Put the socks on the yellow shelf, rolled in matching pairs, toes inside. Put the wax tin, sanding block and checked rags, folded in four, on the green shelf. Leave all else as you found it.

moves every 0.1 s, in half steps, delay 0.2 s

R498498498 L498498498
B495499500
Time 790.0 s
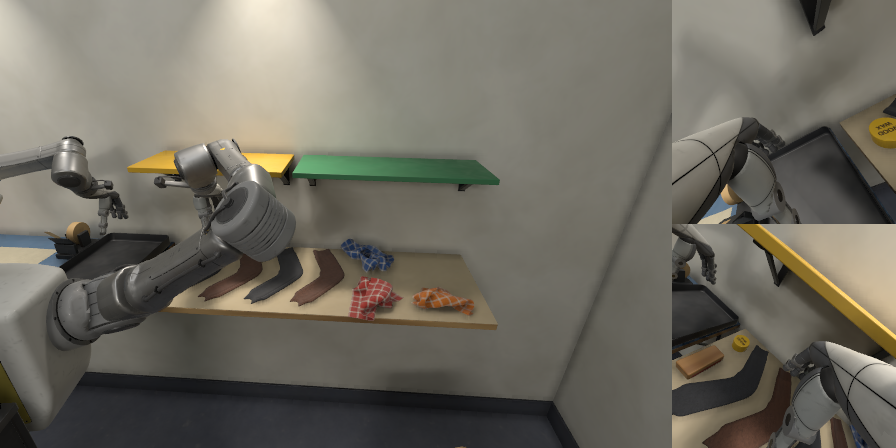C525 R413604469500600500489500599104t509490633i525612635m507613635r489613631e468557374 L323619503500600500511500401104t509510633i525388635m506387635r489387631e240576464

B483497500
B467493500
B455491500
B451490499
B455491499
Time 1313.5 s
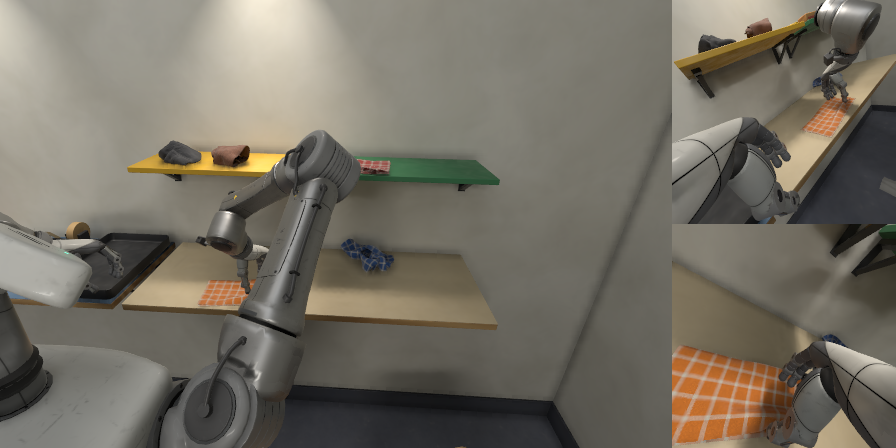C525 R442641456500600499547501588058t513514634i525588635m506588636r489589631e490541397 L357625431527596505452517414042t514478634i525420636m506420635r489420631e268566351

R471500510502532498500e435510519
R469502510500534498500
R469504510500534498500
R472506508502534498500
R474506507502532498500
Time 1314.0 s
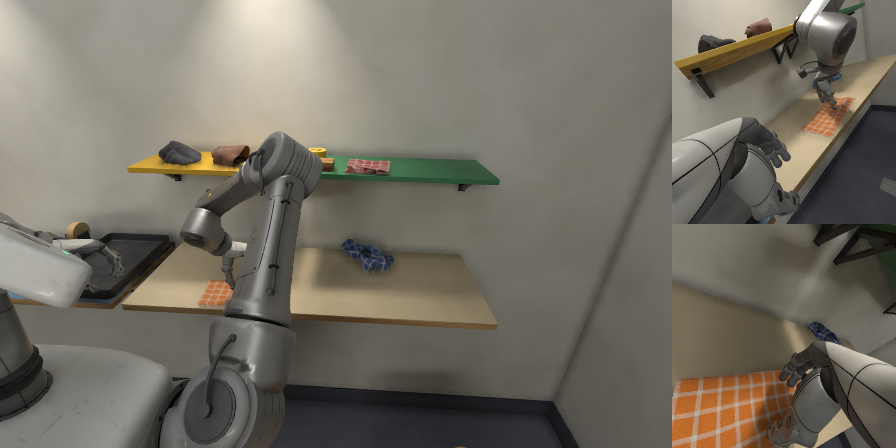C525 R434642459501600500571499570058t512514634i525588635m506588636r489589631e474544401 L357625431527596505452517414042t514478634i525420636m506420635r489420631e268565351

R476506505502528500500
R480506506500524500500
R487506503500518500500
R494508501500510500500
R498512500
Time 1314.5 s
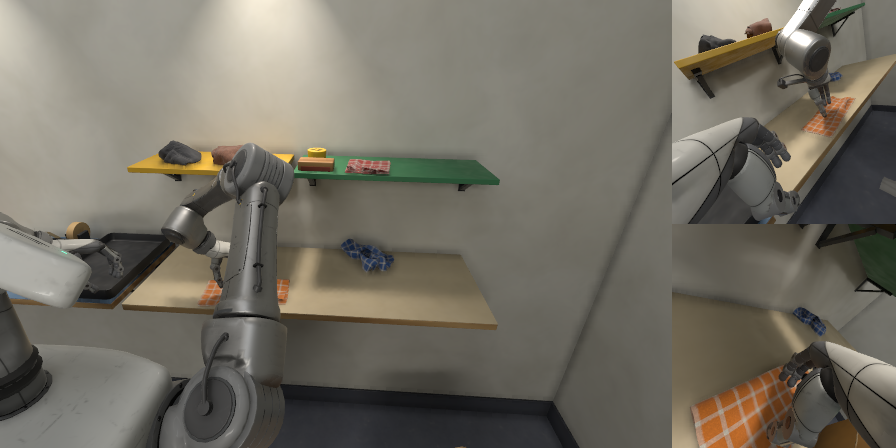C525 R427644462502600500587498549058t512514634i525588635m506588636r489589631e463550405 L357625431527596505452517414042t514478634i525420636m506420635r489420631e268565351

R500518498
R502524498
R502526498
R502522498
R502514498
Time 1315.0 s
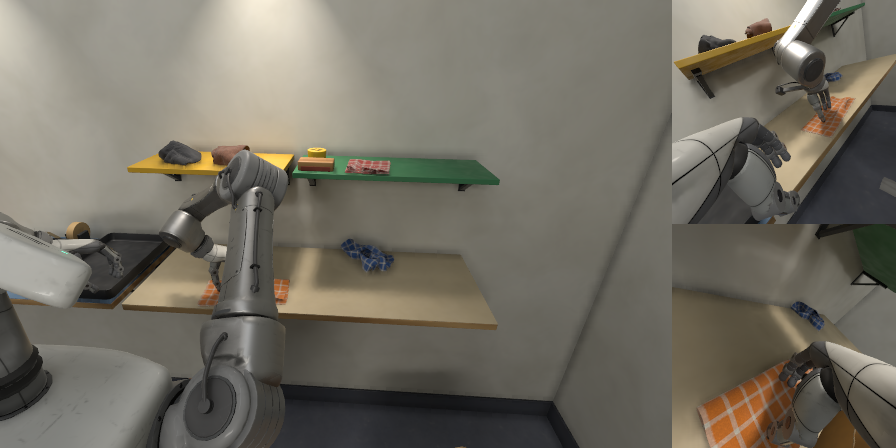C525 R426649462502600500588498547058t512514634i525588635m506588636r489589631e462553407 L357625431527596505452517414042t514478634i525420636m506420635r489420631e268565351

R501508496
hold
hold
hold
R502506498500496498500
R503506496500492498500
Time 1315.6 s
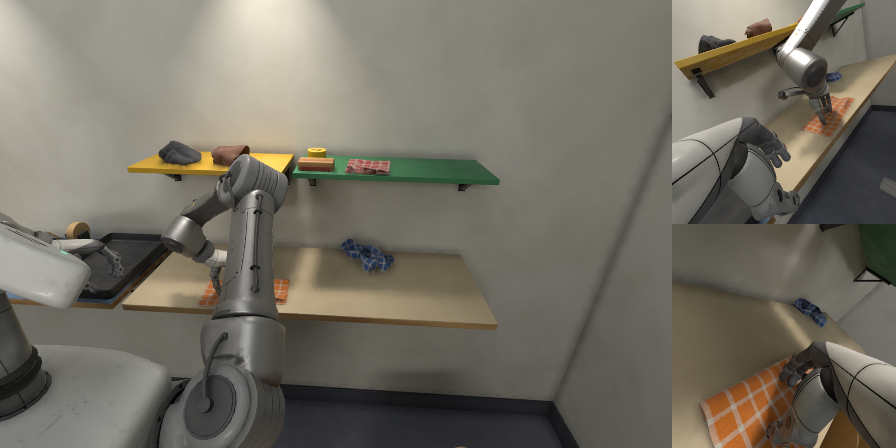C525 R426651462502600500589498546058t513514634i525588635m506589635r489589631e462554407 L357625431527596505452517414042t514478634i525420636m506420635r489420631e268565351

R503508496502486498500
R505508495502484498500t500499500m501499500
R507508495500480498500
R505508495500478498500
R505508495500474498500e505492495
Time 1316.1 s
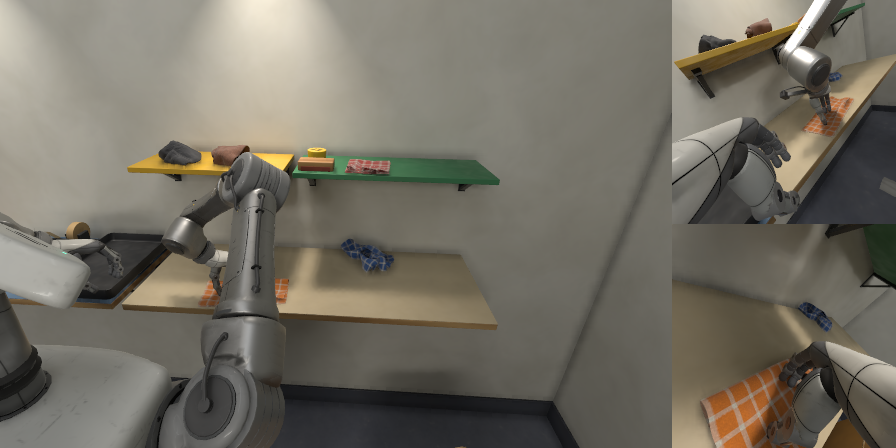C525 R426651462501600501584498555058t513514634i525588635m507588635r489589631e464553407 L357625431527596505452517414042t514478634i525420636m506420635r489420631e268565351

R507508495500472498500
R507508495500470498500m500501500
R505508495500468498500
R507506495502468498500
R507506495502466498500m500502500
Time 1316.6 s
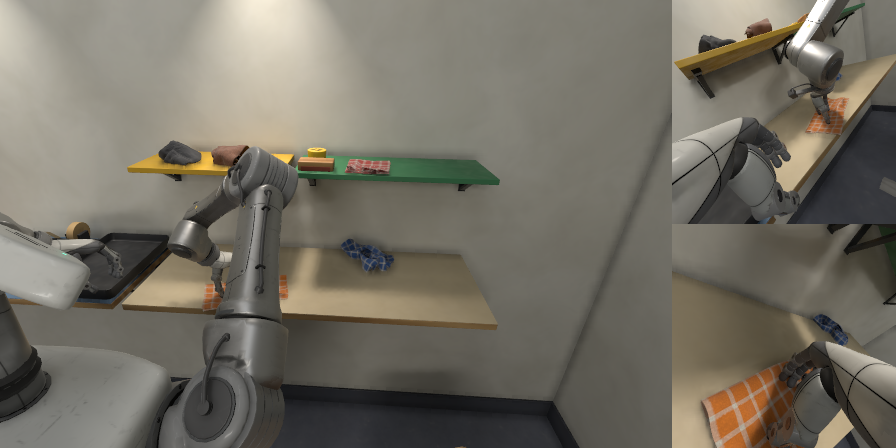C525 R427651461501600501568499573058t512513634i525588635m507587635r489589631e469549405 L357625431527596505452517414042t514478634i525420636m506420635r489420631e268566351

R507508495500466498500
R507508495500466498500t500500501
R507506495502466498500
R508506493502466498500
R508508493502466498500
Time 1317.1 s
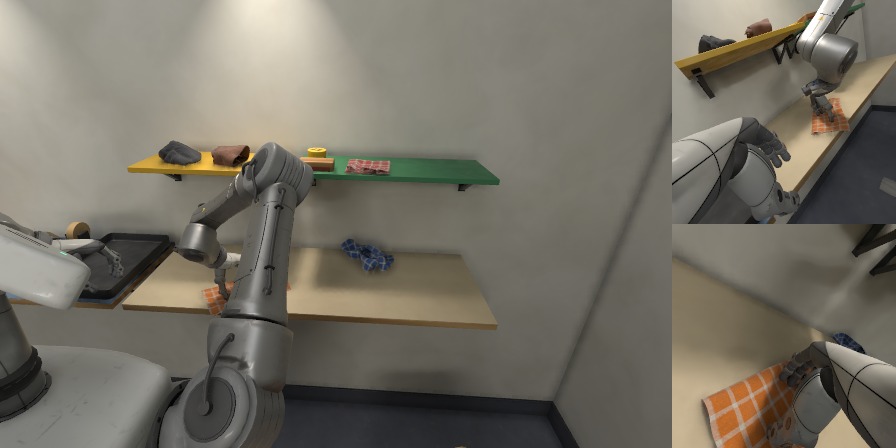C525 R427651461501600501543499590059t512513634i525588635m507589635r489589631e477547403 L357625431527596505452517414042t514478634i525420636m506420635r489420631e268566351

R508508493502464500500m500499500e528498496
R508508491502462500500
R508508491502460498500
R508508489502460498500t500499500
R508508489502460500500
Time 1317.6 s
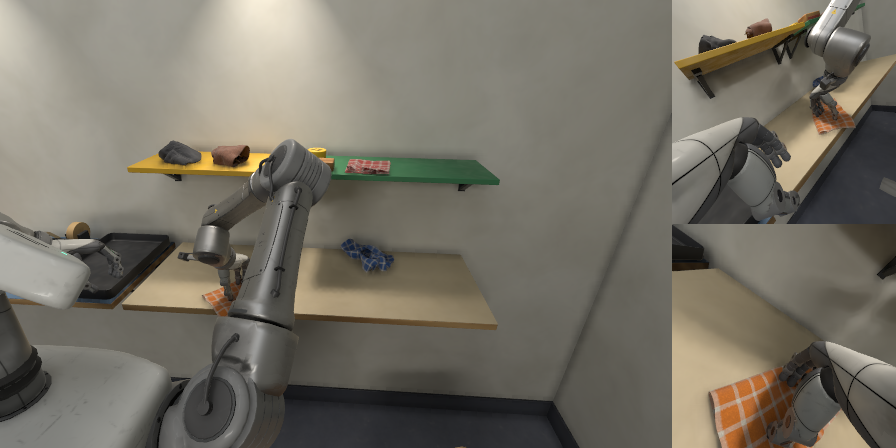C525 R428651460500600501516499599058t513514634i525588635m507588635r489589631e484546402 L357625431527596505452517414042t514478634i525420636m506420635r489420631e268565351

R508508489502460500500
R508508491502462500500t500497500
R508508491502468500500
R508508491502472500500t499496500 L502498498
R508506493502476500500
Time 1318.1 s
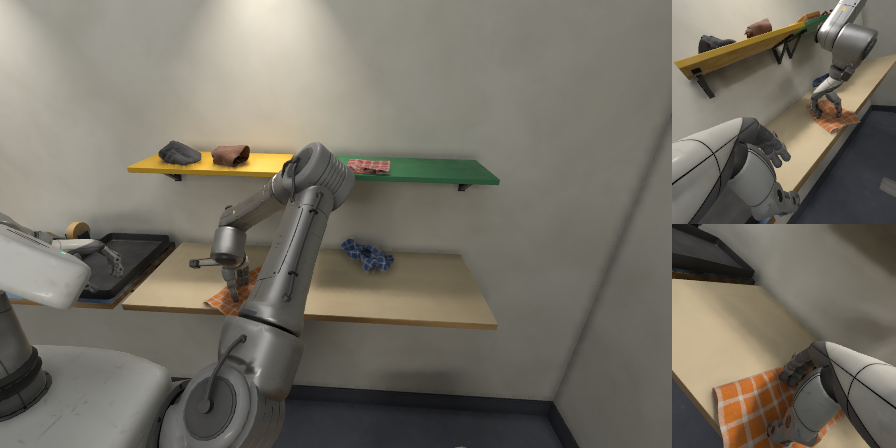C525 R429651458500600501478499598056t513516634i525588635m507588635r489589631e496547400 L357625431527596505452517414042t514478634i525420636m506420635r489420631e268566351

R507506495502482500500t499495500
R507506497502490500500
Rt499495500
hold
hold
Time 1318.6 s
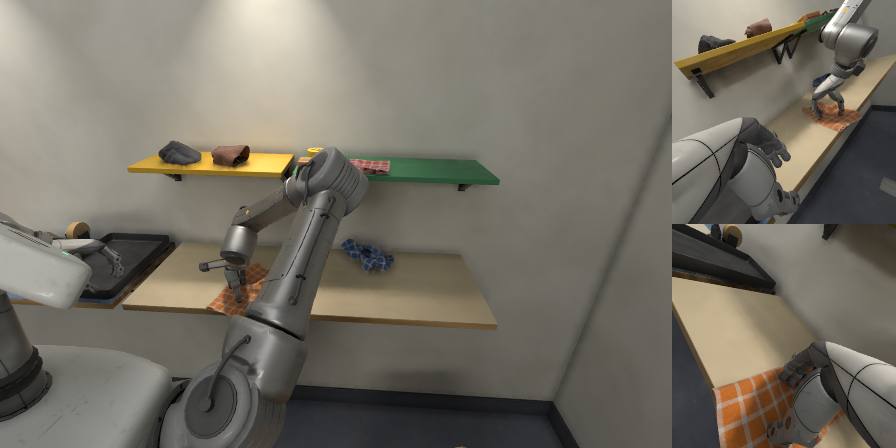C525 R429651457500600501463499593058t513514634i525588635m507588635r489589631e500549399 L357625431527596505452517414042t514478634i525420636m506420635r489420631e268566351

R505506497502496500500e500502502
R505506495502490500500e502504502
R505506495502488500500
R505506497502488500500
R505506497502490502500
R505504497502494502500t499497501
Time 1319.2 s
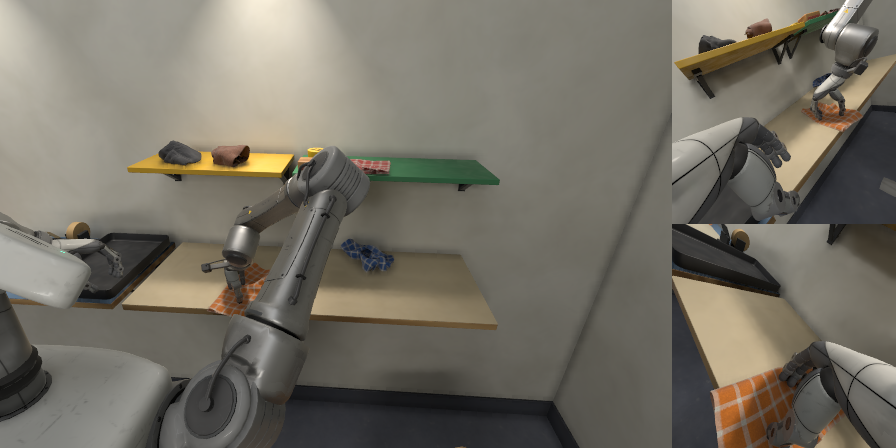C525 R429651456500600501459499591059t512513634i525588635m507588635r489589631e500548399 L357625431527596505452517414042t514478634i525420636m506420635r489420631e268565351

R505496495502500500500
R504488493504506503500
R501480494505508503500t500499500
R499478494506508501500t500505499i499497500m500499500r500497500
R501486494t501515499i499492500m500496500r500494500
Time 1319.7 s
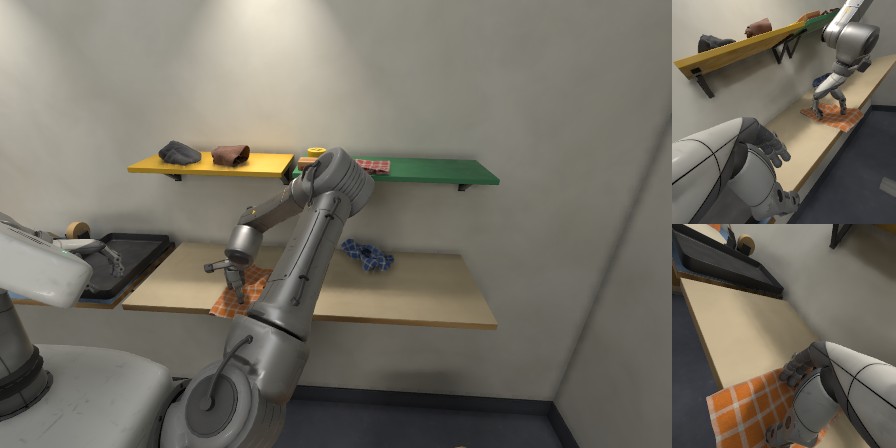C525 R430650456499600502457497590062t512510635i525588635m507588635r489589631e502547397 L357625431527596504452517414042t514478634i525420636m506420635r489420631e268566351

Rt500500499i499500500m500500501r500501500
R502498498t500501500i500499500m500499500r500502500
Rt499494500i500505500m500502500r500504500
hold
R501500496500502500500t500502500i500498500m500498500r500498500
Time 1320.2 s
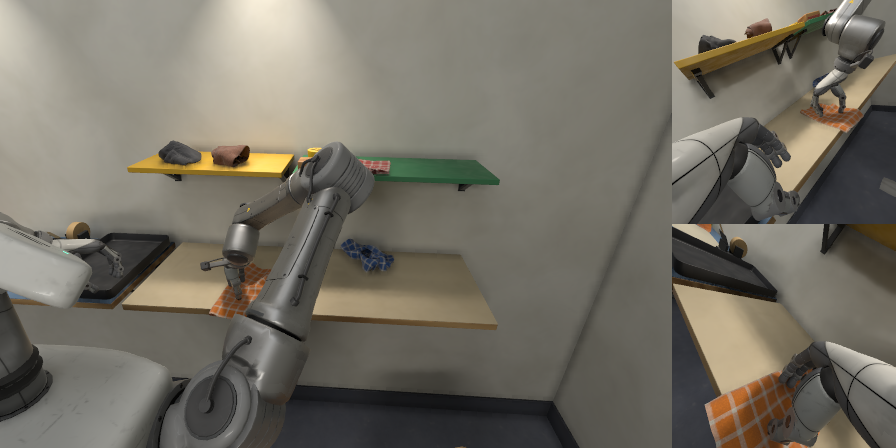C525 R430648455499600504460495591055t513515634i524586635m507586635r489588631e502546396 L358625431527596505452517414042t514478634i525420636m506420635r489420631e268565351

R500500490502508502500t501506500i500495500m500495500r500495500
R499500484504514503500e484490499
R497498477506520501500t501505500i500496500m500496500r500495500
R496498472508526502500t500508499i500496499
R494498470508530502500t500499500i500499500r500499500
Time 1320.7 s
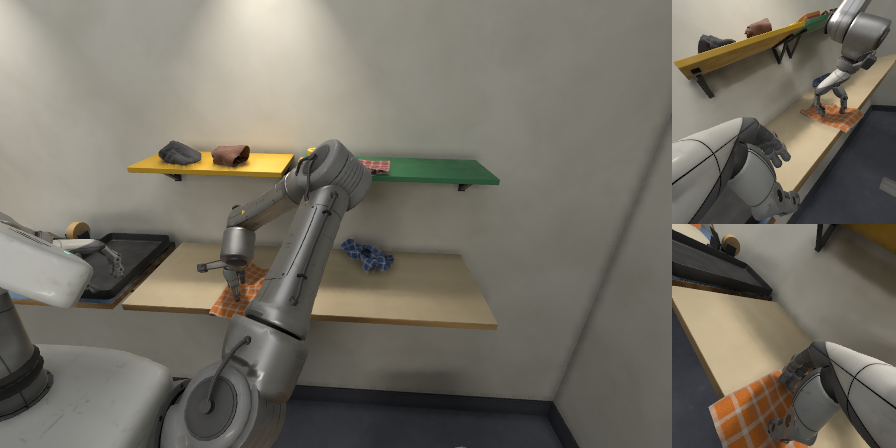C525 R429648453498600507469493595046t514520634i524582635m507582635r489583631e499544396 L357625431527596505452517414042t514478634i525420636m506420635r489420631e268566351

R494498468510534500500t500502500i500499500m500499500r500499500
R493498466510534500500t500498501i500501501
R493498464512534501500t500499500
R495500466513530499500
R494500470513526499500t500499500
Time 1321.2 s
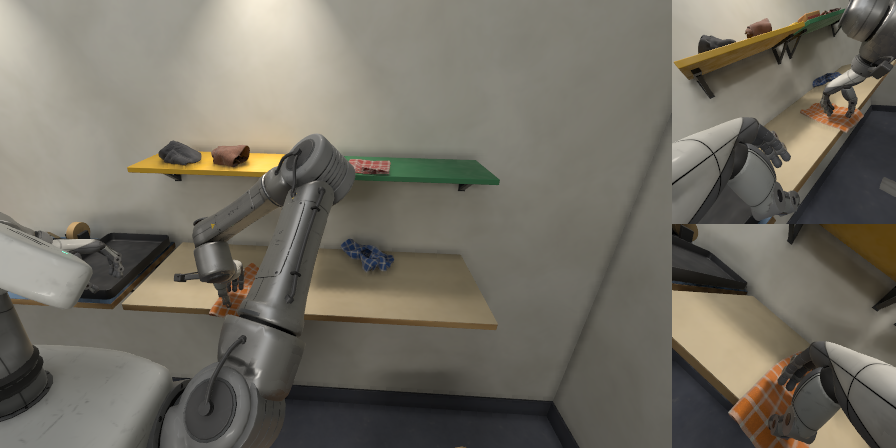C525 R428647445500599516498484599043t514522634i524581636m507581635r489581631e491542398 L357625431527596505452517414042t514478634i525420636m506420635r489420631e268566351

R497500475513520499500e447498509
R498500481513514499500
R499502485515508497500
R501506488517502495500
R500510490519500496500
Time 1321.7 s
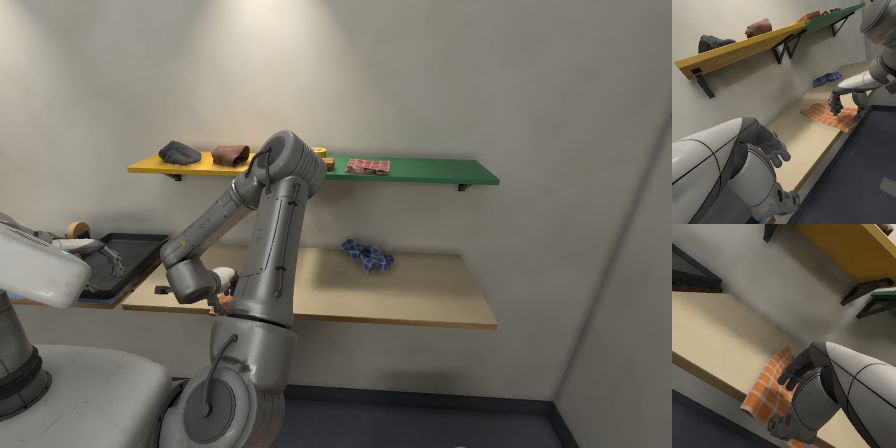C525 R427647440504596528514471595044t514521634i524581636m507580635r489581631e479542400 L357625431527596505452517414042t514478634i525420636m506420635r489420631e268565351

R500514492523500497500
R500518492526500495500
R500520492526500495500
R502520490526500495500
R502518492523500497500
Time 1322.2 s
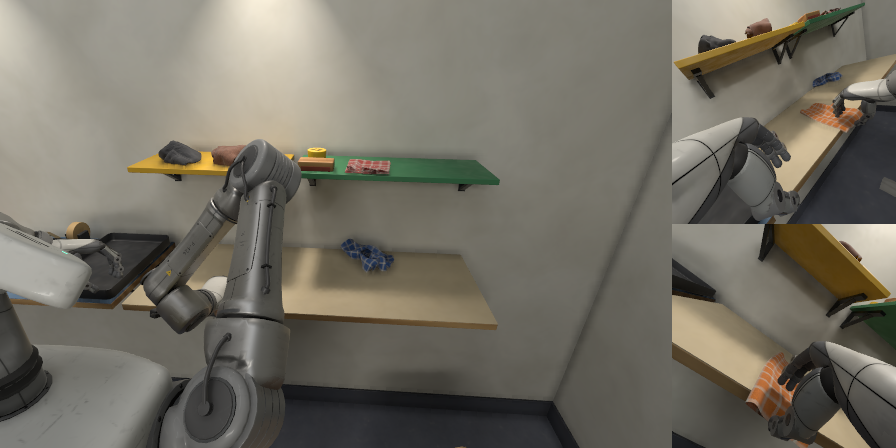C525 R426651439508588548512452587044t514521634i524581636m507580635r489581631e466548404 L357625431527596505452517414042t514478634i525420636m506420635r489420631e268565351

R501516494519500498500
R501512494515500499500
hold
R502500498502500498500
R502498498
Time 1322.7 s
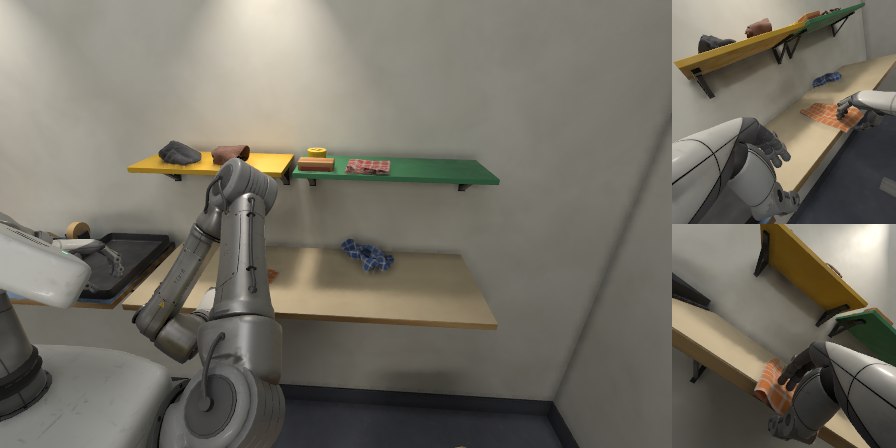C525 R426654438509579560511439579044t514521634i524581636m507580635r489581631e456556408 L357625431527596505452517414042t514478634i525420636m506420635r489420631e268565351

hold
Rt500499500i500501500m500502500r500502500
R503502496504500501500t499497500i500503500m500504500r500503500
R503504496508500500500r500503500
R505508495513498499500e467518503
R505508495513498497500e455518499
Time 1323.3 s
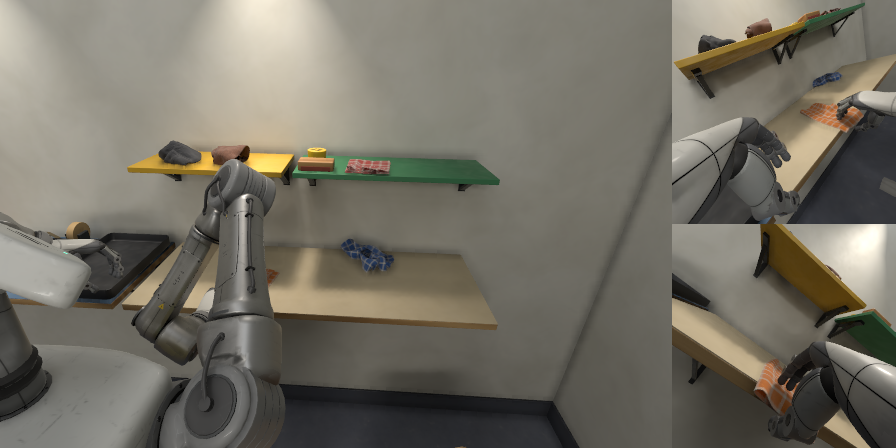C525 R427655438509578562511437577047t513519634i524583636m507583635r489583631e454558408 L357625431527596505452517414042t514478634i525420636m506420635r489420631e268565351

R503506495513498499500e456516497
R503504496510500500500e464512496
R504502501506500499500
R505500507
R505498515
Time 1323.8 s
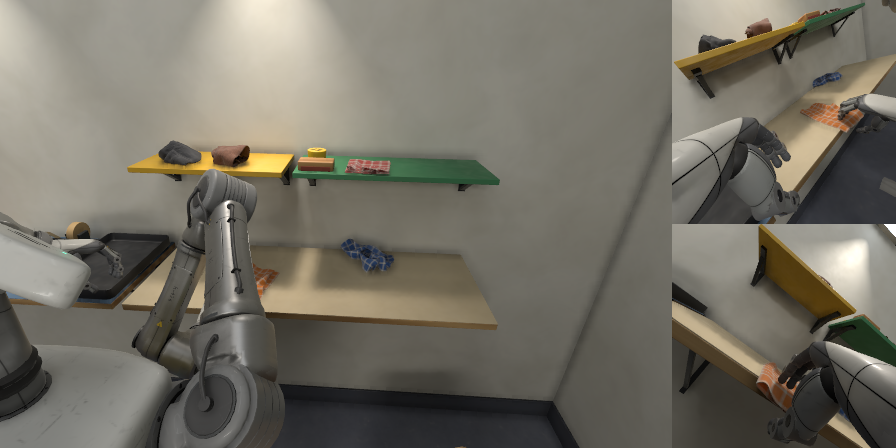C525 R427656438509572569509430571050t513518634i524584636m507584635r489584631e446562408 L357625431527596505452517414042t514478634i525420636m506420635r489420631e268565351

R504498521
R502498521
R503498517
R502496509
hold
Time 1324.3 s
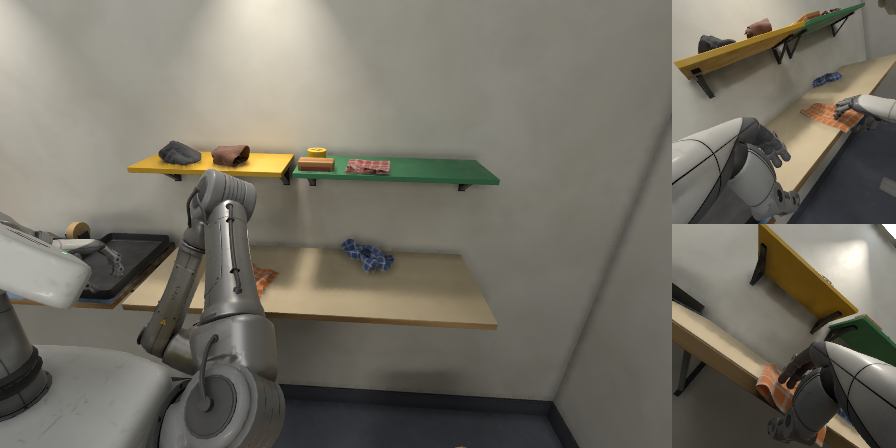C525 R428656443509571570509429570050t513518634i524584636m507584635r489584631e447561408 L357625431527596505452517414042t514478634i525420636m506420635r489420631e268566351

R503492496
R501488494
R501484494
R501484494
R501484496
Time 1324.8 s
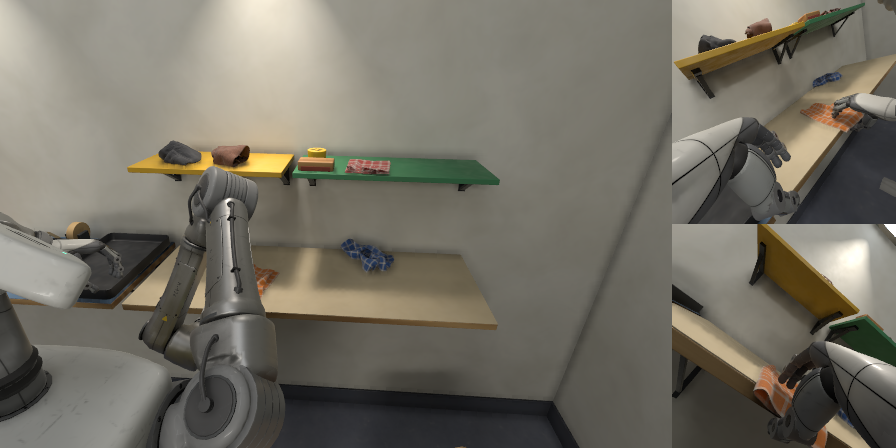C525 R428655443509571570509429570050t513518634i524584636m507584635r489584631e447559407 L357625431527596505452517414042t514478634i525420636m506420635r489420631e268566351

R500484498
R502484498
R502484498
R502486500
R502488500
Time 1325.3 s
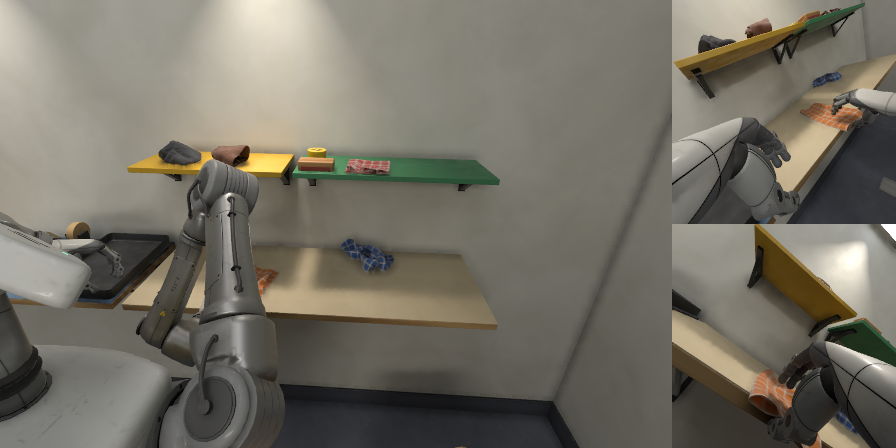C525 R428651443509571570509429570050t513518634i524584636m507584635r489584631e449555405 L357625431527596505452517414042t514478634i525420636m506420635r489420631e268566351

hold
hold
hold
R500498498498500502500t500502500i500498500m500499500r500499500
R501498496494500501500t501505500i500495500m500496500r500496500
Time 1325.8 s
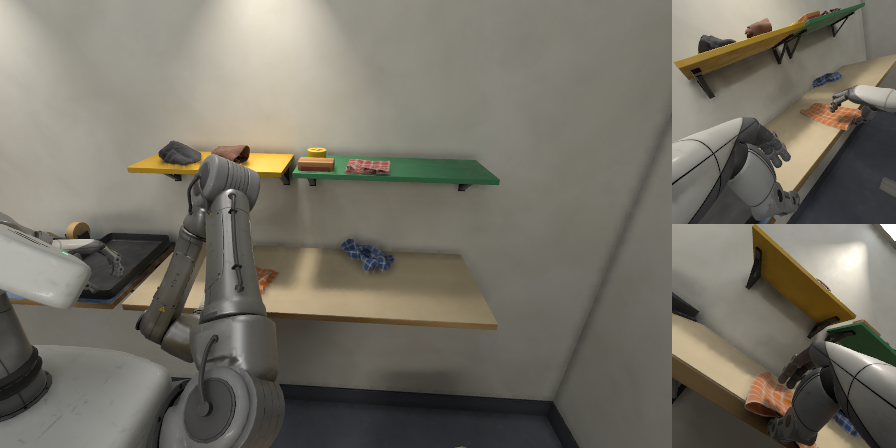C525 R428649443509571570509429570050t513518634i524584636m507584635r489584631e449553405 L357625431527596505452517414042t514478634i525420636m506420635r489420631e268566351

R503498496492500500500t501509500i500492500m500492500r500492500
R501498496494500501500t502510500i500490500m500490500r500490500
R501498496493500503500t502509500i500494500m500489500r500490500
R501500496491500502500t501503500i500494500m500495500r500495500
R503498496492500500500t501503500m500496500r500496500
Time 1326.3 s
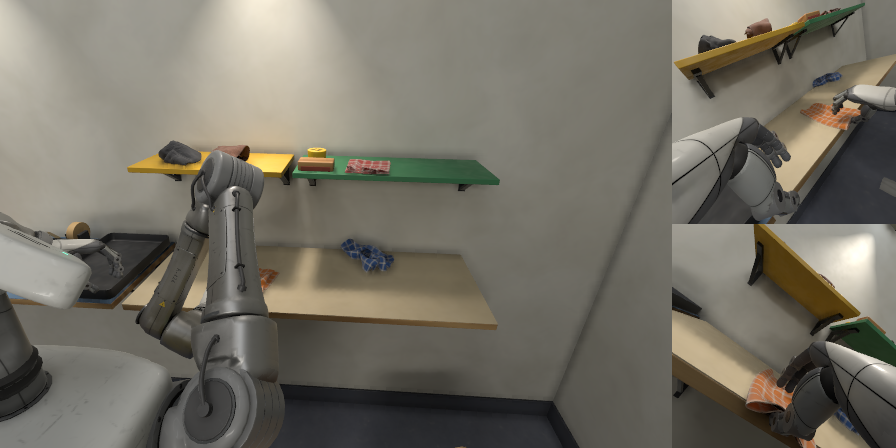C525 R428649443509575565510434575029t515528634i524573636m507574635r489574631e452551404 L357625431527596505452517414042t514478634i525420636m506420635r489420631e268566351

R501498496494500501500t500503499i500496499m500499500r500496500
R501498496494500501500t501511497i500493498m500497499r500494500
R501500496494500501500t500499500i500499500m500499500r500500501
R503498496496500501500t499500500i500499500r500500501
Rt500504499i500497499m500498499r500497500
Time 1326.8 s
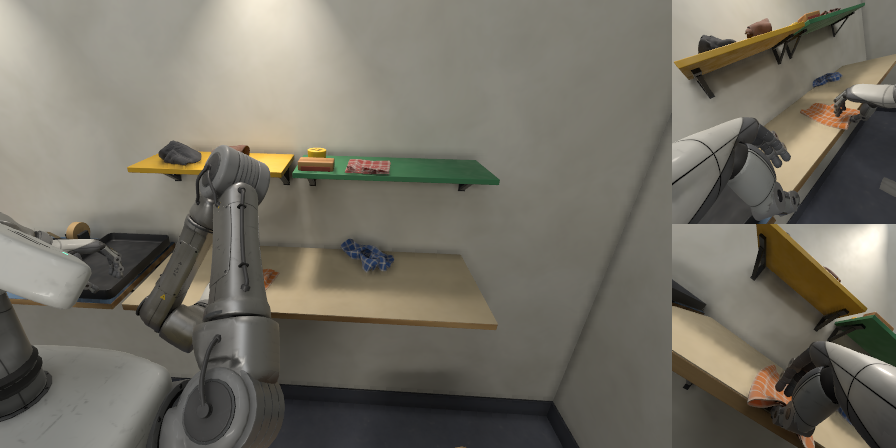C525 R428650442508579560510439579016t516536633i524566635m507569635r489567631e455548403 L357625431527596505452517414042t514478634i525420636m506420635r489420631e268566351

Rt500499501i500502500m500501500r500502499
R500500498m500501500
Rr500504500
hold
R502498498t500499500
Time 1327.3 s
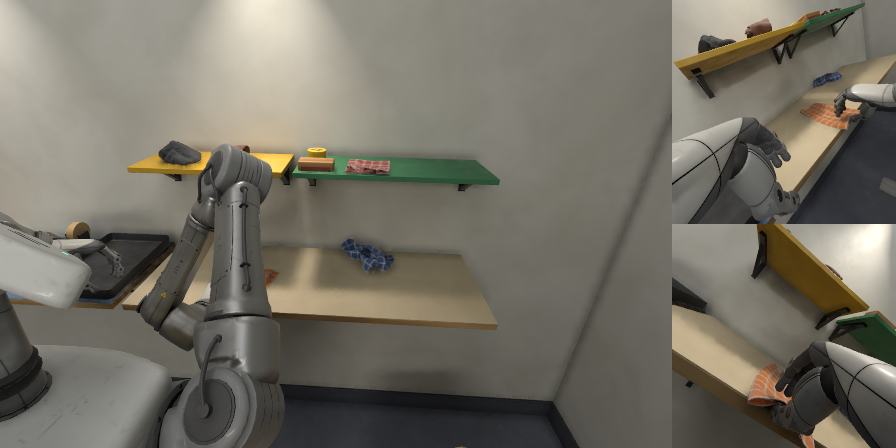C525 R428650442508580560510440579020t516533634i524569635m507570635r489570631e455548403 L357625431527596505452517414042t514478634i525420636m506420635r489420631e268566351

Rt500502500m500499500r500499500
R502498498496500501500t501505500i500496500m500496500r500495500
R502498500491500502500r500495500
R502498500489500502500t501505500m500496500r500495500
R502498500489500502500t501504500i500496500m500496500r500495500
R500498500489500502500t501504500i500496500m500496500r500495500
R500498502489500502500t501504500i500496500m500496500r500495500
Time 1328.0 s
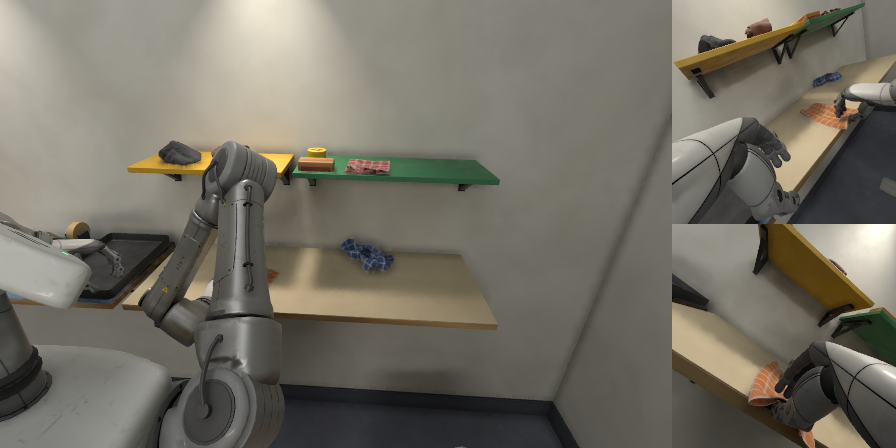C525 R428650442507583555511445583012t516537634i524566635m507566635r489565631e459546402 L357625431527596505452517414042t514478634i525420636m506420635r489420631e268566351

R502496502489500502500t500499500i500496500m500496500r500495500
R502498500489498502500i500496500m500496500r500495500
R502498500i500496500m500495500r500494500
Ri500495500m500495500r500494500
Ri500495500m500495500r500495500
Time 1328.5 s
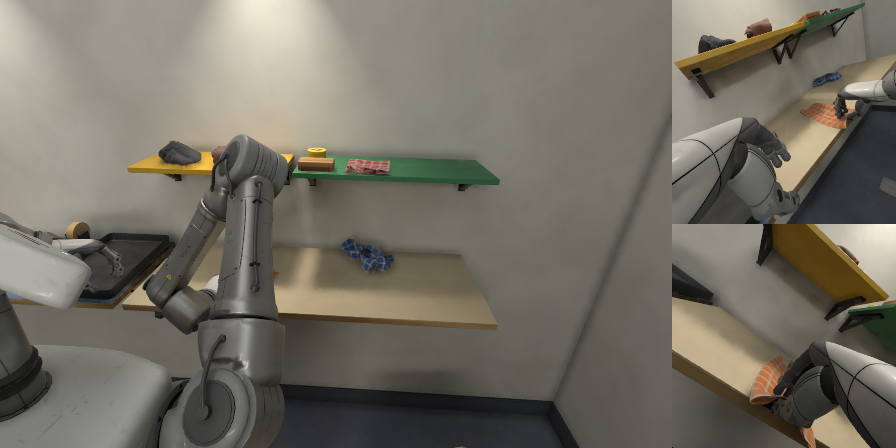C525 R427650443506588546511453588005t517538634i525559635m507559635r489557632e464543401 L357625431527596505452517414042t514478634i525420636m506420635r489420631e268566351

Ri500495500m500495500
Ri500495499m500495500
Rt501514496i499493497m499497498
Rt503528489i497486494m499494496
Rt505539482i495482491m499491494
